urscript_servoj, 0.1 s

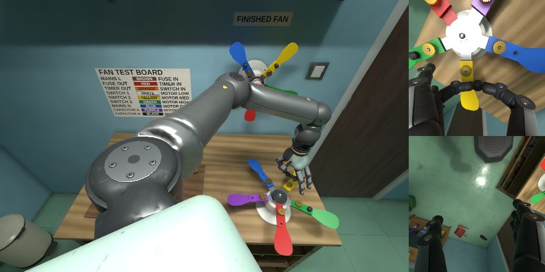R joints -38 143 47 102 -76 37 54, 522 -271 454, 0 0 -100, 0 100 0, 126, tips 0 -75 145, 23 74 147, 0 74 147, -23 74 147. L joints 87 42 -104 74 -72 3 42, 603 322 152, 1 -3 -100, -15 99 -3, 13, tips 0 18 128, 23 -82 143, 0 -13 130, -23 -82 143. Torso joints 872. Base. Head 64 42. Camera 94 75 785, 32 66 -67, 90 -44 0
servoj([-0.6549, 2.5012, 0.8277, 1.7785, -1.3247, 0.6522, 0.9485]) # right
rq_move(0) # right
set_thumb([0.000, -0.075, 0.145]) # right
set_index([0.023, 0.074, 0.147]) # right
set_middle([0.000, 0.074, 0.147]) # right
set_ring([-0.023, 0.074, 0.147]) # right
servoj([1.5144, 0.7313, -1.8163, 1.2992, -1.2590, 0.0473, 0.7254]) # left
rq_move(229) # left
set_thumb([0.000, 0.018, 0.128]) # left
set_index([0.023, -0.082, 0.143]) # left
set_middle([0.000, -0.013, 0.130]) # left
set_ring([-0.023, -0.082, 0.143]) # left
set_torso([0.872])
set_base([0.000, 0.000, 0.0000])
set_head([1.1138, 0.7386])

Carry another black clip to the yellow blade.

servoj([-0.6555, 2.5009, 0.8287, 1.7798, -1.3240, 0.6523, 0.9499]) # right
servoj([1.4907, 0.6234, -1.8063, 1.1360, -1.2512, 0.0707, 0.7618]) # left
rq_move(255) # left
set_thumb([0.000, 0.014, 0.127]) # left
set_middle([0.000, -0.009, 0.128]) # left
set_ring([-0.023, -0.083, 0.142]) # left
set_base([0.000, 0.000, 0.0002])
